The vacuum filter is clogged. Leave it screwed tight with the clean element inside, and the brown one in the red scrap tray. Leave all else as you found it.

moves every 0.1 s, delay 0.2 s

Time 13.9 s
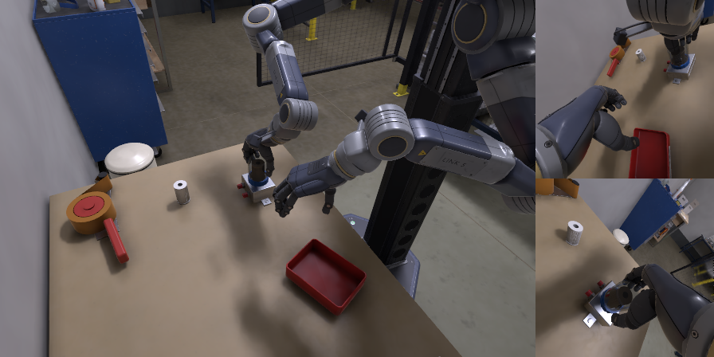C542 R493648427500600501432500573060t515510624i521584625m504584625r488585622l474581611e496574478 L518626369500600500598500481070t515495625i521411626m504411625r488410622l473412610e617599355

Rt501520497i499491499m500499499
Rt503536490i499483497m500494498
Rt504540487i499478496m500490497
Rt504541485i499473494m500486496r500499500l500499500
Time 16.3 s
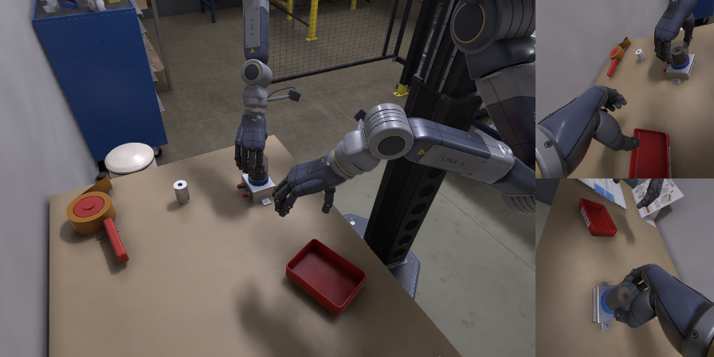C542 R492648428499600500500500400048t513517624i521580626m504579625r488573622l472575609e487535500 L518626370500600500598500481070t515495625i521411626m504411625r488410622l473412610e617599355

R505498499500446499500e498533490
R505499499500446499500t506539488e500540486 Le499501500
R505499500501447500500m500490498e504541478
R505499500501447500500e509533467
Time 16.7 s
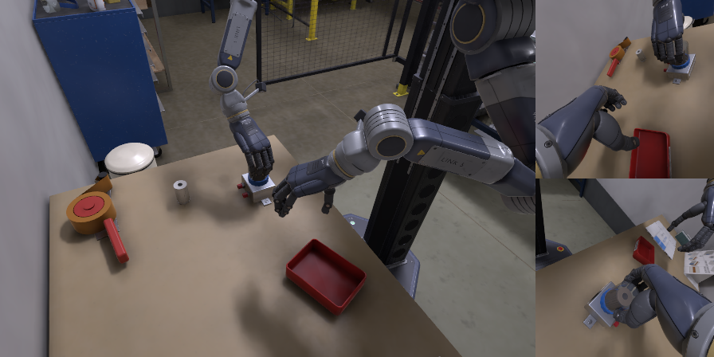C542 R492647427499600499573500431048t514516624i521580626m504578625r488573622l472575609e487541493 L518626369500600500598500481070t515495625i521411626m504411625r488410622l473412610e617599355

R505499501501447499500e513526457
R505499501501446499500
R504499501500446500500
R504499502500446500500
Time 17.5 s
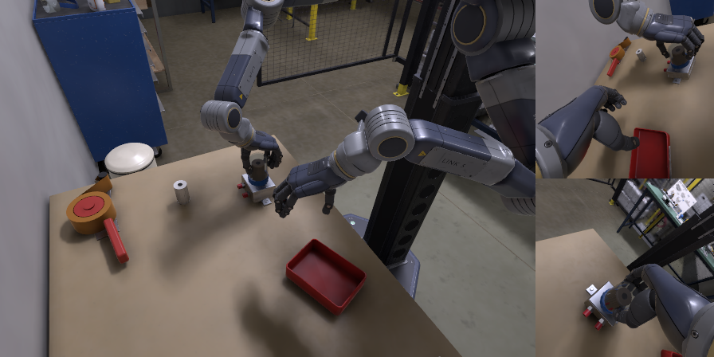C542 R492647427500600500568500573048t515516624i521580625m503578625r488573622l472575609e497555465 L518626369500600500598500482070t515495625i521411626m504411625r488410622l473412610e617599355

R502500502500508500500t499498499i500504500m500504500r500504500l500504500
R502500501500528500500t500496499i500506500m500506500r500508500l500508500
R502500501500546500500t500494499i500506500m500505500r500509500l501507500
R501500501499553501500i500502500m501503500
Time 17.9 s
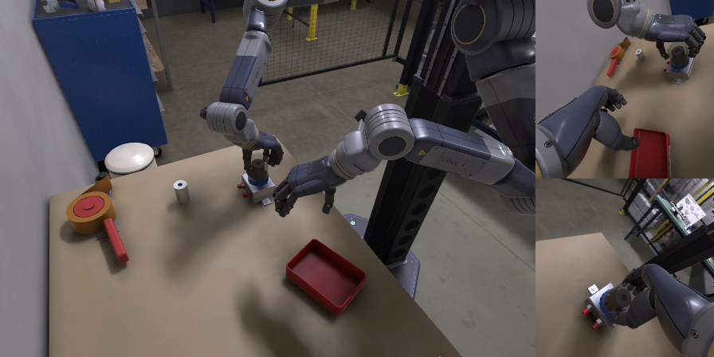C542 R493647427500600500567500575055t514511625i521582626m503580625r488576622l472578609e497555464 L518626369500600500598500481070t515495625i521411626m504411625r488410622l473412610e616599355

R500500501499554501500t501499501i500498500l500504500
R500499501499554500500t501502501
R501499500499554500500
R501499500499554500500t500502500
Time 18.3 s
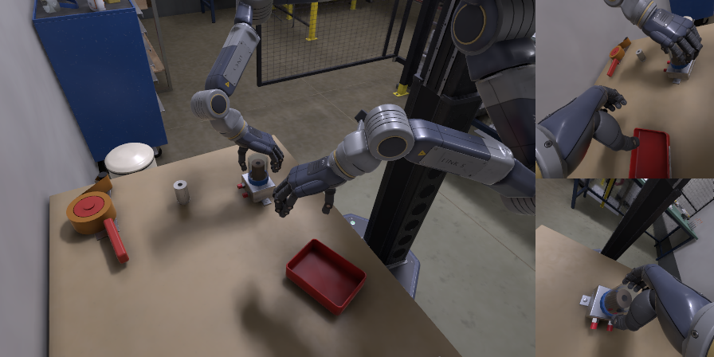C542 R493647427499600500599501511064t515506624i521586626m504585625r488584622l473585609e490556480 L518626369500600500598500481070t515495625i521411626m504411625r488410622l473412610e616599355

R501499501499554500500
R501499501499554500500
R501498500499554500500
R502499500499554500500
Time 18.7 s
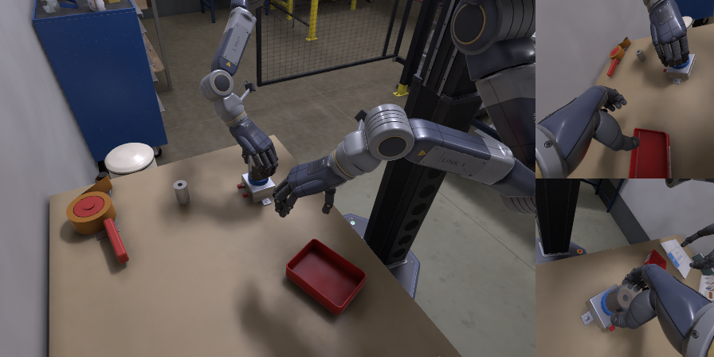C542 R493647427499600501577501436061t515509624i521584626m504585625r488585622l472587609e486552502 L518626369500600500598500481070t515495625i521411626m504411625r488410622l473412610e617599355

R502499500499549500500
R501499500499535500500
R500499500500522501500
R500499500500515501500e502489484
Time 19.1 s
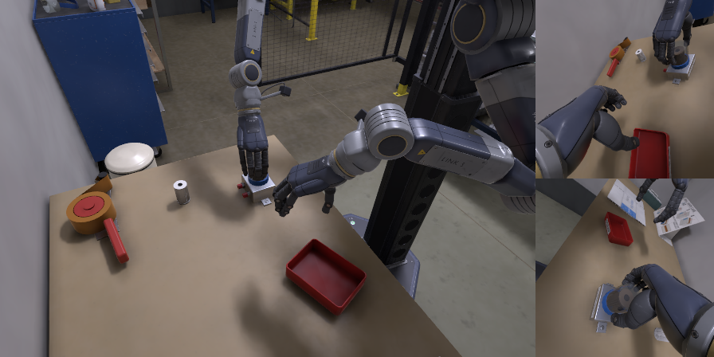C542 R493647427501600501509501400061t515509624i521584626m504585625r488585622l472587609e486539504 L518626370500600500598500481070t515495625i521411626m504411625r488410622l473412610e616599355

R500499501500514500500
R501500502500515500500e501499493
R501500501500515501500
R501499500500518500500e500502495
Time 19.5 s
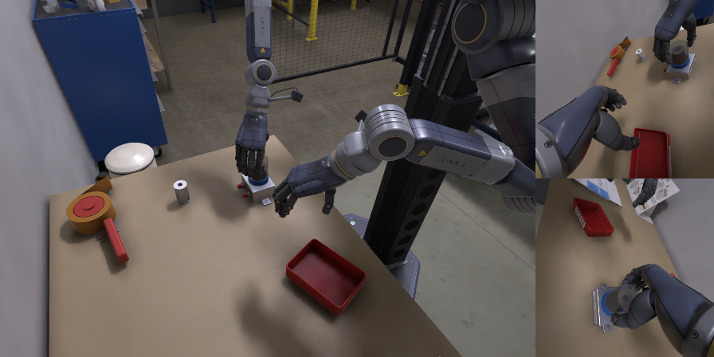C542 R493647427501600500481500402061t515509624i521584626m504585625r488585622l472587609e487532497 L518626369500600500598500481070t515495625i521411626m504411625r488410622l473412610e617599355

R501499499499532500500e498515498
R501500500499546501500e495534506
R502500502501552500500e496555511
R501500503501554499500
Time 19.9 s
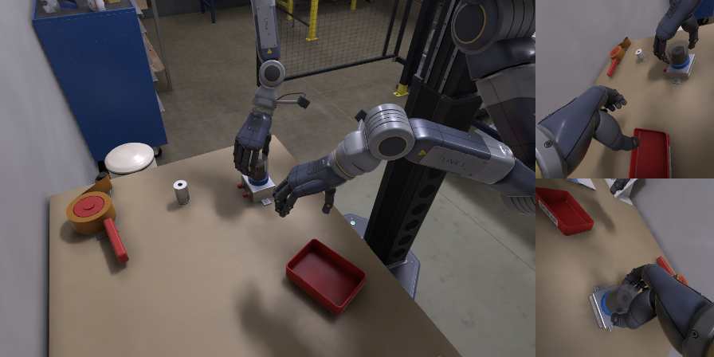C542 R492647426500600499449500414061t515509624i521584626m504585625r488585622l472587609e487535495 L518626369500600500598500481070t515495625i521411626m504411625r488410622l473412610e616599355

R500501503501554500500
R501500500500554501500
R501500499500554501500e512533469
R500500500500554500500e514524466
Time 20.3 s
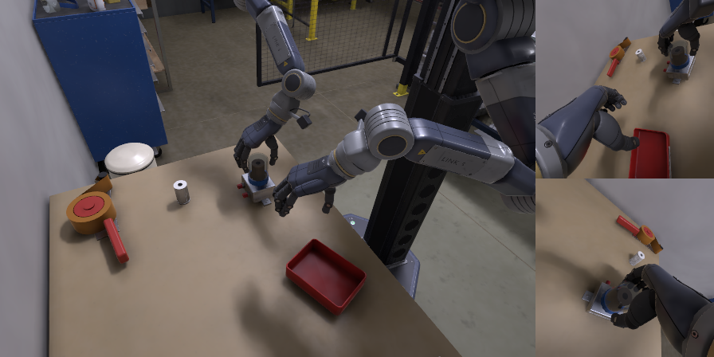C542 R493647427501600500403501476061t515509624i521584626m504585625r488585622l472587609e487556494 L518626370500600500598500481070t515495625i521411626m504411625r488410622l473412610e616599355

R500499500500554501500e514518468
R501499500500548501500t500505500i500496500m500495500r500495500l500495500
R501500501500528500500t500512500i500489500m500488500r500488500l500488500
Rt500512500i500501500m500488500
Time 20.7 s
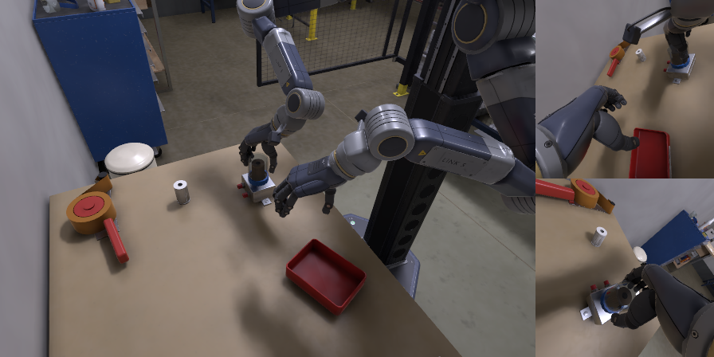C542 R493647427500600500416500554061t515509624i521584626m504585625r488585622l472587609e493567480 L518626369500600500598500481070t515495625i521411626m504411625r488410622l473412610e616599355

R501500501500500500500t500503500i500499500m500501500r500498500l500499500
R502499500500493500500t501516497i499493499m500499498
R501499500500474500500t502531491i499483497m500494497e493487508
R499499501499455500500t502538488i499478496m500489497
